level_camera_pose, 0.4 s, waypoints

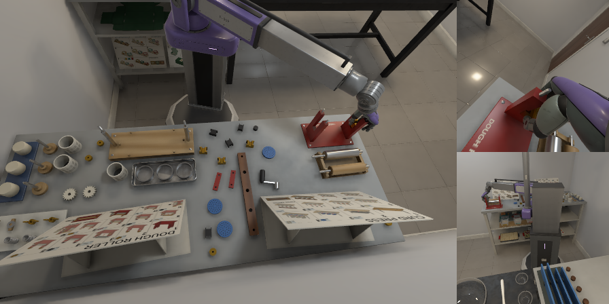R 614 757 525, -12 99 0, 99 12 6, 19, tips 15 29 121, 21 62 123, 4 64 122, -13 83 120, -28 85 106. Base. Camera 1705, 6 90 43, 100 -7 0
R654689381488599500599512506019t500500500i500500500m500500500r500500500l500500500 B500500500

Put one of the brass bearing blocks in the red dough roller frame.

R653689381487599500599513506022t500499500i500501500m500501500
